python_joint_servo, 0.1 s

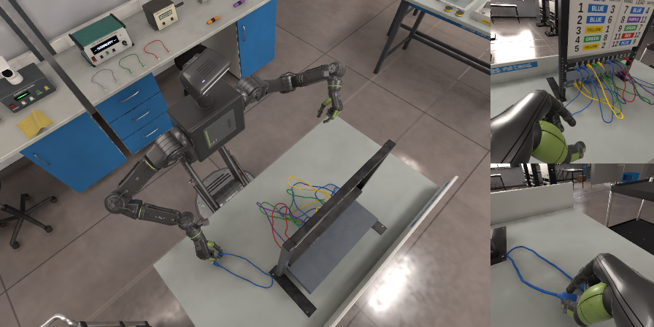R joints -19 67 -16 123 -1 -44 124, 414 -325 45, 45 44 -78, 72 -70 1, 2, tips 16 35 124, 16 59 125, 7 45 63, -10 43 55, -22 42 50. L joints -7 57 48 103 105 -98 10, 330 419 286, -11 -63 -77, -99 17 0, 15, tips 15 -26 124, 15 -67 125, 6 -44 74, -10 -40 66, -21 -39 59. Torso joints 448. Base. Camera 736 -361 1322, -40 30 -87, 67 74 -6
right.servo_j([-0.335, 1.163, -0.287, 2.149, -0.015, -0.765, 2.162])
right.gripper.move(0.002)
right.move_thumb(0.016, 0.035, 0.124)
right.move_index(0.016, 0.059, 0.125)
right.move_middle(0.007, 0.045, 0.063)
right.move_ring(-0.010, 0.043, 0.055)
right.move_little(-0.022, 0.042, 0.050)
left.servo_j([-0.128, 0.996, 0.843, 1.805, 1.828, -1.717, 0.174])
left.gripper.move(0.015)
left.move_thumb(0.015, -0.026, 0.124)
left.move_index(0.015, -0.067, 0.125)
left.move_middle(0.006, -0.044, 0.074)
left.move_ring(-0.010, -0.040, 0.066)
left.move_little(-0.021, -0.039, 0.059)
torso.move(0.448)
base.move(0.000, 0.000, 0.000)

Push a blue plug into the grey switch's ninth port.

right.servo_j([-0.564, 1.312, -0.132, 2.101, -0.055, -0.492, 2.240])
right.gripper.move(0.000)
right.move_thumb(0.018, 0.052, 0.118)
right.move_index(0.018, 0.043, 0.119)
left.gripper.move(0.014)
left.move_little(-0.022, -0.039, 0.059)
